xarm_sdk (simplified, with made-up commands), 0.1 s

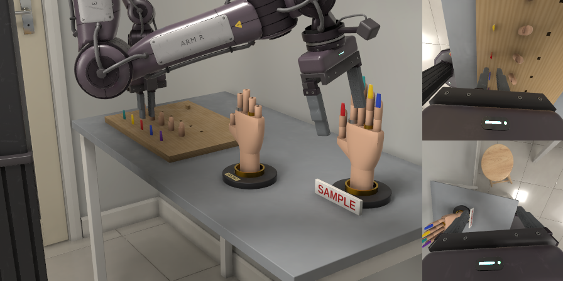R 449 -365 1025, 23 -8 -97, -85 -51 -16, 110. L 273 414 823, 0 0 -100, 97 24 0, 18. Base. Camera -64 -1261 1346, 28 90 -34, 95 -31 -2
right.set_servo_cartesian([448.8, -365.2, 1025.0, -170.7, -10.7, -60.7])
right.set_gripper_position(850)
left.set_servo_cartesian([272.8, 414.4, 822.6, -179.9, 0.0, 104.1])
left.set_gripper_position(136)
base.move(0.0, 0.0, 0.0)

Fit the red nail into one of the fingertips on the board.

right.set_servo_cartesian([449.0, -365.4, 1025.0, -170.7, -10.8, -60.7])
left.set_servo_cartesian([261.3, 438.3, 817.6, -179.9, -0.1, 104.1])
